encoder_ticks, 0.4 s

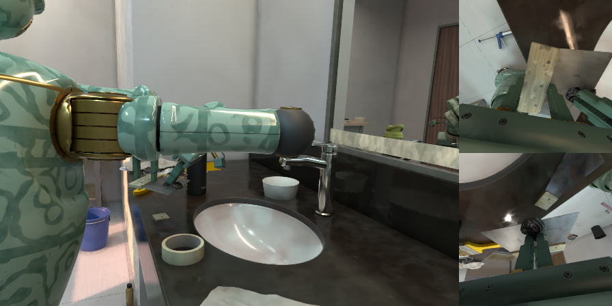R joints 94 76 -85 120 133 -74 -25, 436 -241 108, 8 58 -81, -99 13 -1, 7. L joints 110 -18 -96 64 134 -104 106, 449 -160 107, 1 1 -100, -14 -99 -1, 41. Torso joints 260. Camera -408 -507 347, 98 12 -18, 13 -99 2
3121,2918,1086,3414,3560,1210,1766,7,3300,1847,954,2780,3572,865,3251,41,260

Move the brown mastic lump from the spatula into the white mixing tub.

3180,2917,1113,3337,3657,1018,1769,9,3301,1848,954,2782,3572,866,3254,31,260
